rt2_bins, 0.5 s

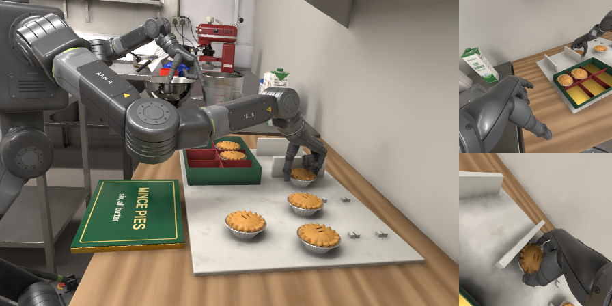R 520 -552 36, 0 0 -100, 97 -24 0, 48, tips 15 3 124, 15 89 125, 6 44 68, -10 41 61, -21 40 55. L 473 -54 200, -24 -35 -91, -83 56 1, 72, tips 16 12 123, 16 -106 124, 6 -44 75, -10 -40 66, -22 -39 60. Base. Camera -175 -1083 375, 61 72 -33, 78 -62 7

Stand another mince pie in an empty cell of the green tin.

0 128 128 160 128 128 128 171 127 129 128 128 127 128 128 128 128 128 128 128 128 128 128 128 128 128 128 128 128 65 128 128 128 128 128 128 128 128 128 128 128 128 128 128 128 128 128 128
